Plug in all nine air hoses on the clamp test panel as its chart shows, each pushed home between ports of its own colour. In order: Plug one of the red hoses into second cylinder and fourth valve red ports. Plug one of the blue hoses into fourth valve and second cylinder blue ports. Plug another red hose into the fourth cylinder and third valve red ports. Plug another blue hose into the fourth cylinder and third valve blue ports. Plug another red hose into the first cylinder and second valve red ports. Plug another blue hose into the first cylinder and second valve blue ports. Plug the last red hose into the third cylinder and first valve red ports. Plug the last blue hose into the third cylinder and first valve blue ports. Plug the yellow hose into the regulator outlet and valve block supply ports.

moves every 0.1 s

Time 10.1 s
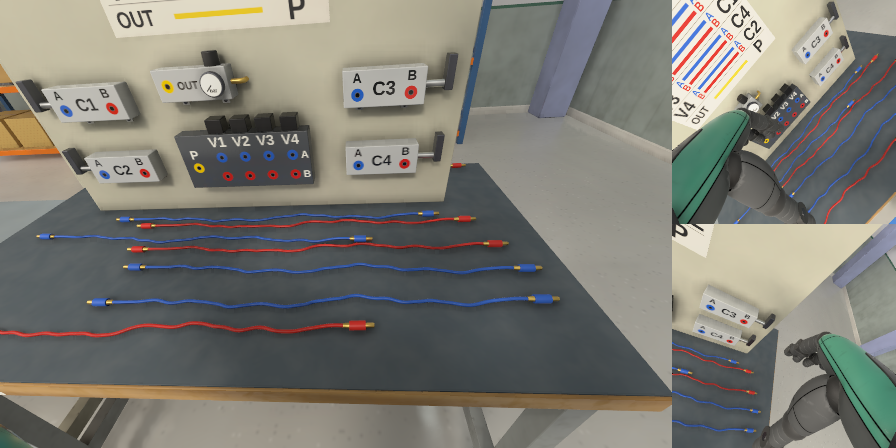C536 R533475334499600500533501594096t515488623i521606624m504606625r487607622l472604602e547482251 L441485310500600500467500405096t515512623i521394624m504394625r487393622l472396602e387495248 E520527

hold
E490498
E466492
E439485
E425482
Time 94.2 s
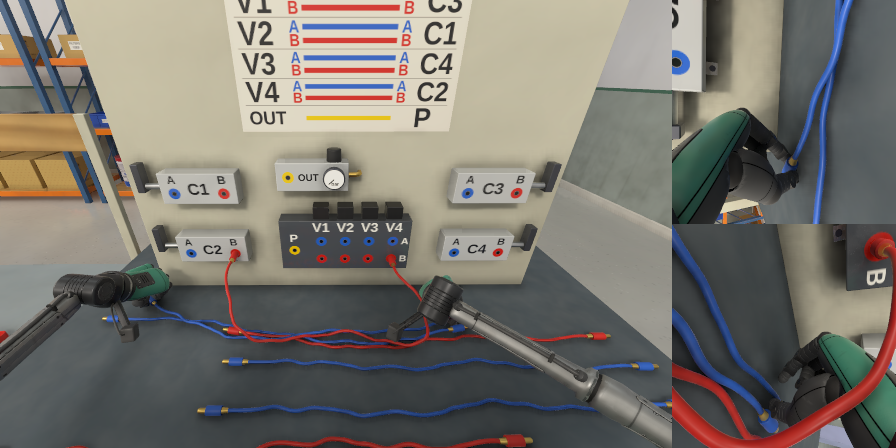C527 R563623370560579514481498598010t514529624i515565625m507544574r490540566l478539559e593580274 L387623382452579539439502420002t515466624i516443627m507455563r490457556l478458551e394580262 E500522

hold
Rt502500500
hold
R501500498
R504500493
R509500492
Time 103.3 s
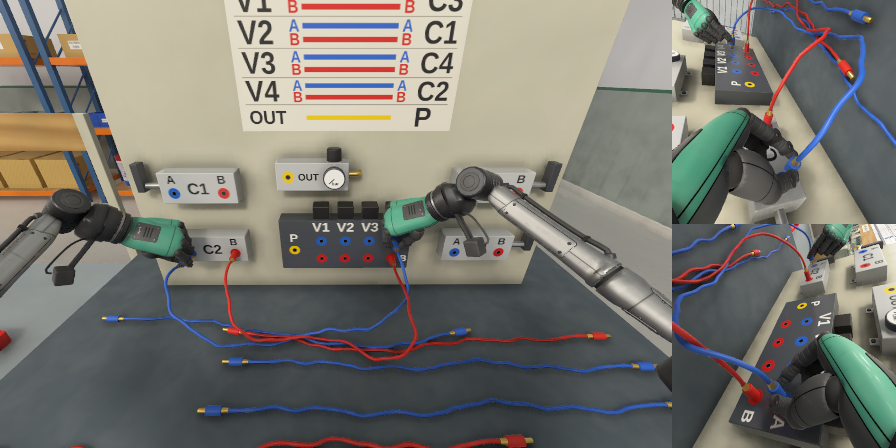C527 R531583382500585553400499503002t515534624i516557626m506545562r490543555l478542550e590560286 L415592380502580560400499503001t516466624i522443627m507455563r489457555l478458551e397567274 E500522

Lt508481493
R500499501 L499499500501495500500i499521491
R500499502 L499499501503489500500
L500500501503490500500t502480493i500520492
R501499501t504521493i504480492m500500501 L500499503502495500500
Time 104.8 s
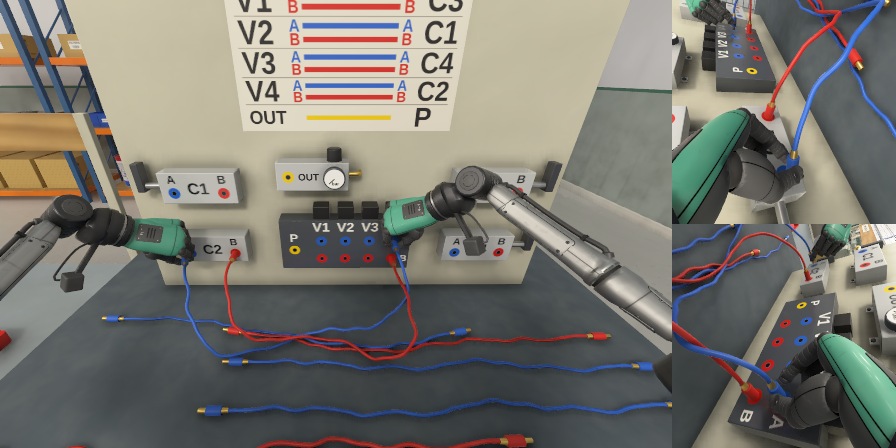C527 R531583383500585553400499503002t516534624i517557626m506545562r490544555l478542550e589560286 L414592380494578563400499491000t523464624i516443627m507455563r489457555l478458551e395569271 E500522

Rt505532485i506470484 Lt494476490i505527488m500499499r500499499l501500499
Rt505528488i504473487 Lt493483494i504521492
Rt504524490i503476489
Rt505529487i505472486 Lr500500501l500500501
Rt506530486i506471485 Lt502483494
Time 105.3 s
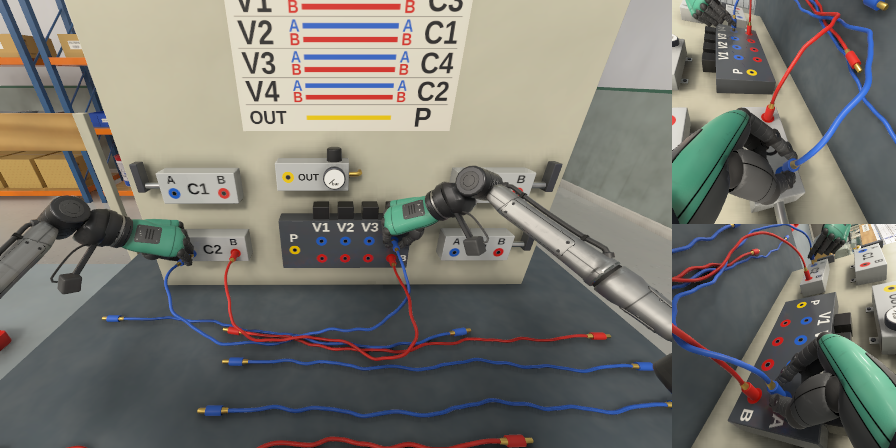C527 R531583383500585553400499503002t516535624i517557626m506545562r490544555l478542550e589560286 L414592380494578563400500492000t511464624i523444627m507454562r490456555l478458550e394570270 E500522

Rt506534483i506467482 Lt507483494
Rt506536481i507464480m500500501 L500500497
L501500495t509483494i496521491m500501501
L501498495502505500500
L501497497505512500500t509482494
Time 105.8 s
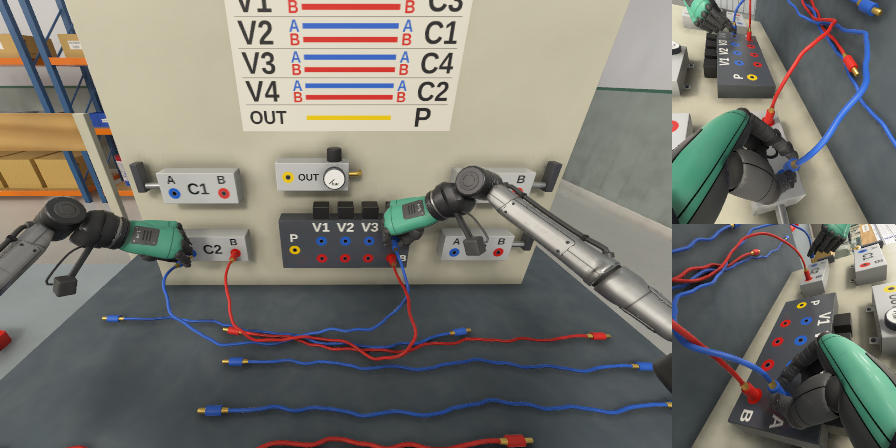C527 R531583383500585553400499503001t515535624i516558626m506545563r490544555l478542550e589560287 L414592379496577564400500494000t513465624i524444627m507455563r490456556l477458551e393570269 E500522

L501498500504511500500t510482493i496522490
L500499504
L500500505
L501499505i503518493
L501500503t500479493i503517494
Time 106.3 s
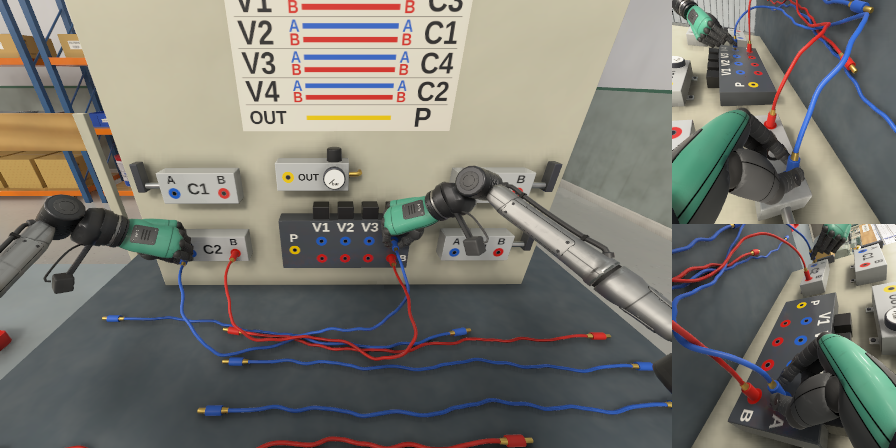C527 R531583383500585553400499503001t515535624i516558626m506545563r490544555l478542550e589560286 L415591380502575566400500504002t522467624i516444626m507455563r490456556l477458551e395569272 E500522

hold
hold
L500499500t497482493i503520492
hold
hold
